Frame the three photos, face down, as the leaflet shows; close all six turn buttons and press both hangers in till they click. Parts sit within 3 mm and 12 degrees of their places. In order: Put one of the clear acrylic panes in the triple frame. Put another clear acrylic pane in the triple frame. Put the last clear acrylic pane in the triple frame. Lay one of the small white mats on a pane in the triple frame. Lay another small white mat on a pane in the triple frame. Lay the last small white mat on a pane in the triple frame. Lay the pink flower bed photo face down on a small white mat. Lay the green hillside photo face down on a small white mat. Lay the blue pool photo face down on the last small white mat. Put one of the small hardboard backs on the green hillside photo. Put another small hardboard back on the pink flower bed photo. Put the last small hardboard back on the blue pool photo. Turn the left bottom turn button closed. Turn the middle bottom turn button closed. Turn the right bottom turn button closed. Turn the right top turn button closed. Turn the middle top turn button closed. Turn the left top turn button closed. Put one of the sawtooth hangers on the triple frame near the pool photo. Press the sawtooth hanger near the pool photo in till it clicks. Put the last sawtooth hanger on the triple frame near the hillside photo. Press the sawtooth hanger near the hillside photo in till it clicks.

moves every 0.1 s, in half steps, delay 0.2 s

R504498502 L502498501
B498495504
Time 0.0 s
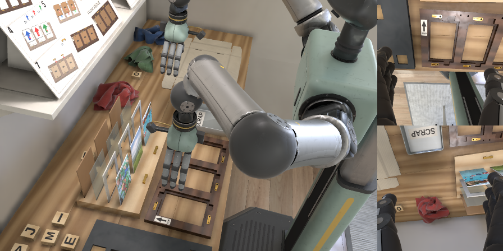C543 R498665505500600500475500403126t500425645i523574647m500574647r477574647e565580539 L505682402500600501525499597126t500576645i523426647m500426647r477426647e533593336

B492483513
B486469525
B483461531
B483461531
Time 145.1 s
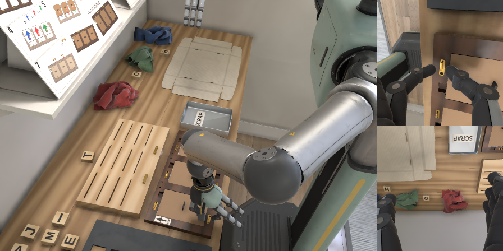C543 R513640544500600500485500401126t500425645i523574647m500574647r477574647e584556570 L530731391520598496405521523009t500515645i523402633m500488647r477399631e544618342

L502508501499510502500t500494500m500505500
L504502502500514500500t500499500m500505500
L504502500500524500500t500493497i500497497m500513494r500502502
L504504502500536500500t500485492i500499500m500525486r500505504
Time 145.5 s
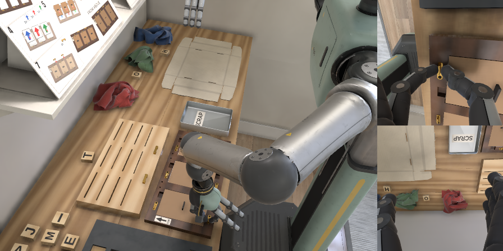C543 R513640544500600500485500401126t500425645i523574647m500574647r477574647e584556570 L529733391520598494407520529002t500510646i523402633m500490648r477397629e543619343

L500504504501558498500t500478487i500503502m500534477r500506505
L499502506501576498500i500505504r500506505e473494533
L498500508500584500500t500479489i500506505m500531480r500506505
L498500508500590500500i500507505r500506505
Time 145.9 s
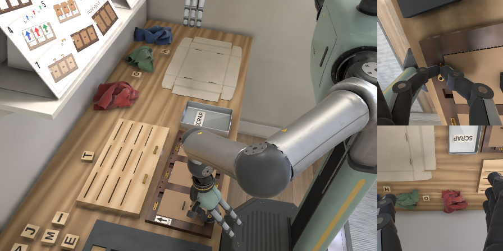C543 R513640544500600500485500401126t500425645i523574647m500574647r477574647e584556570 L528733391516598488425520563000t500508644i523404635m500494646r477403634e539618347

L497500510500590500500r500507505
L499498511500584500500
L499498506500564500500t500481490i500504502e496506509
L500500504500540500500i500504502m500532479r500503502
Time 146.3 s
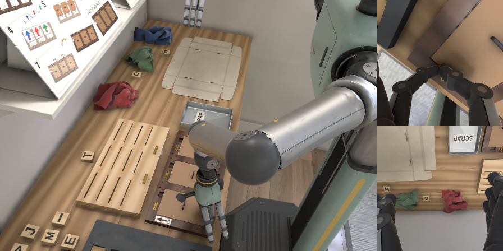C543 R514640544500600500485500401126t500425645i523574647m500574647r477574647e584556570 L527733393504598480477520595000t500507644i523411640m500493646r477410639e536617352

L502500505500530500500i500504502r500504502
L502500505500530500500i500505503
L503500504500530500500
L503500504500532500500i500504502r500504502
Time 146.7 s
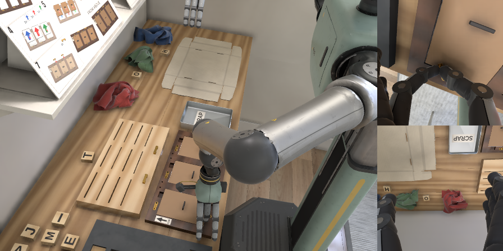C543 R513640544500600500485500401126t500425645i523574647m500574647r477574647e584556570 L527734394499598480504520598000t500508644i523416642m500493646r477414642e536617352

L503500508500552500500e501504498
L504500511500572500500i500501500r500505502e510514485
L505500509500572500500i500501500
L505500507500558500500i500502501r500503501
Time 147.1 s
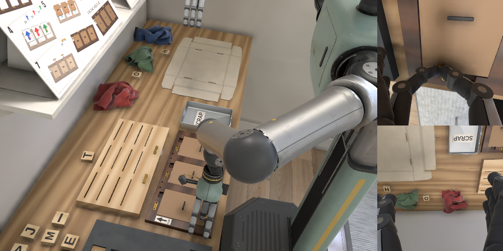C543 R513640545500600500485500401126t500425645i523574647m500574647r477574647e584556570 L527733396492598481539520590000t500508644i523420644m500493646r477418643e536618351

L505500504500534500500i500503501r500503501
hold
hold
L502498501500492500500t500485493m500526485
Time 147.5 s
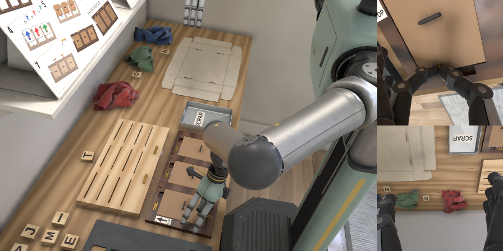C543 R513640544500600500485500401126t500425645i523574647m500574647r477574647e584556570 L527733397487598484562521576000t500508644i523422645m500493646r477422645e538619349

L502498501500484500500t500495498i500499500m500509496r500499500
L502498501500474500500t500501500m500499500
L502498501500466500500
L500496500500462500500t500501500
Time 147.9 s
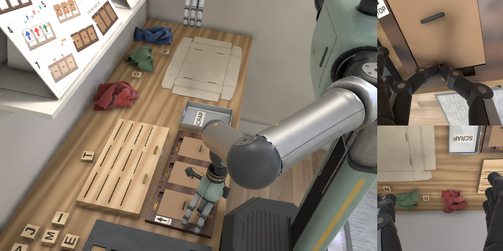C543 R513640544500600500485500401126t500425645i523574647m500574647r477574647e584556570 L527733397489598483553520582000t500508644i523422645m500491647r477421645e537619350

L500494500500462500500t500501500m500500499
L501488503500462500500t500503500m500498500
L505482509502462501500t500507500i500492496m500494500r500492496
L509478522504450502500i500486492r500486492
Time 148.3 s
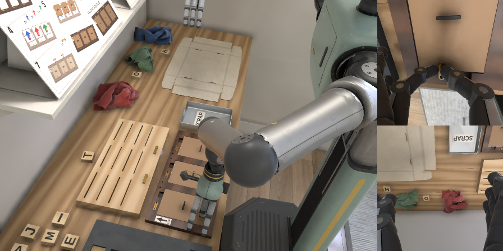C543 R513640544500600500485500401126t500425645i523574647m500574647r477574647e584556570 L527732397495598481527520594002t500510644i523422645m500490646r477421645e536620352

L516478535506432501500t500505501i500486492m500496500r500484491
L522486546509418500500i500487491r500487491e490502515
L525492553510406503500i500488491r500489492
L525496554511402505500i500490492r500495495
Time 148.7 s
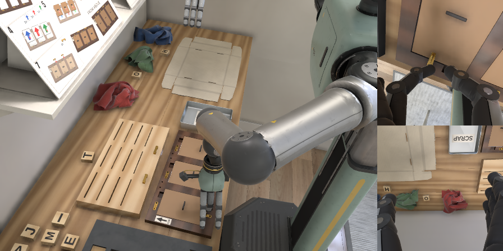C543 R513640545500600500485500401126t500425645i523574647m500574647r477574647e584556570 L530728404503599485480515597013t500516645i523408637m500485647r477405636e535620354

L528498556510400507500r500493494
L526500555507402508500r500496496
L525502553507408508500
L520506541505428507500r500498498
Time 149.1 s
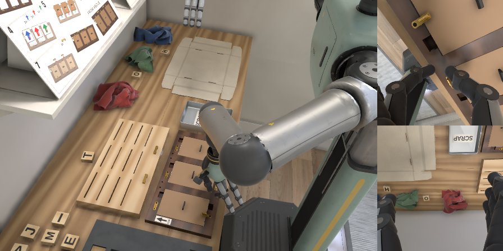C543 R513640544500600500485500401126t500425645i523574647m500574647r477574647e584556570 L536728417505600495420507559014t500516645i523398630m500485647r477400631e534624355

L514510527502452505500r500498498e492512516
L507508512501474503500
hold
hold
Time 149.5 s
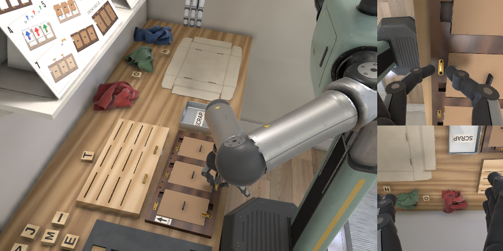C543 R513640545500600500485500401126t500425645i523574647m500574647r477574647e584556570 L539730423503600499403503524014t500516645i523398630m500485647r477398629e533627358

hold
L500506500t500496500m500504500
L498516499502502501500t500495500m500505500
L498518499t500495500m500505500
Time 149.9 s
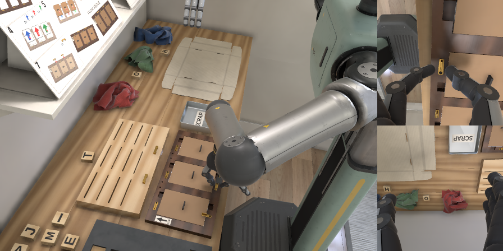C543 R513640544500600500485500401126t500425645i523574647m500574647r477574647e584556570 L538731423503600499403503523013t500516645i523398630m500485647r477397629e534628358

L501514498502506501500t500495500m500506500
L503508499502510501500t500495500m500506500
L503502499499514502500t500495500m500506500
L500502500499524502500t500499499m500502499
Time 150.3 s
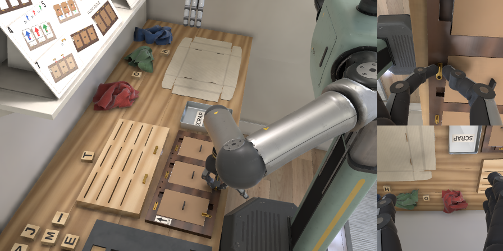C543 R513640545500600500485500401126t500425645i523574647m500574647r477574647e584556570 L538733423502600500404502527002t500510645i523398630m500491647r477397629e534629357

L497502501500538500500t500491495i500502502m500513493r500503503
L495504502500558500500t500483491i500506505m500525485r500505504
L492502503500576500500t500478487m500533478r500506505
L493500505500584500500t500479488i500506505m500533479r500506505e488486516
